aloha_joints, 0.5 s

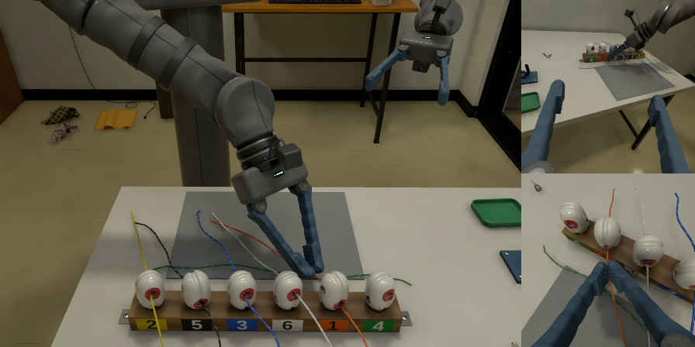R joints 88 6 -124 70 64 -40 -95, 723 35 47, 61 23 -76, 35 -94 0, 0. L joints 112 101 -146 119 0 24 -132, 444 334 161, 68 -68 -27, -71 -71 0, 124. Camera 1130 -154 520, -79 23 -57, 28 96 0
[1.962, 1.765, -2.556, 2.083, 0.000, 0.423, -2.302, 1.00, 1.543, 0.113, -2.157, 1.223, 1.110, -0.698, -1.650, 0.00]

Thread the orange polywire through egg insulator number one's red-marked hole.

[1.963, 1.765, -2.557, 2.082, 0.000, 0.425, -2.304, 1.00, 1.535, 0.058, -2.147, 1.138, 1.186, -0.751, -1.639, 0.00]
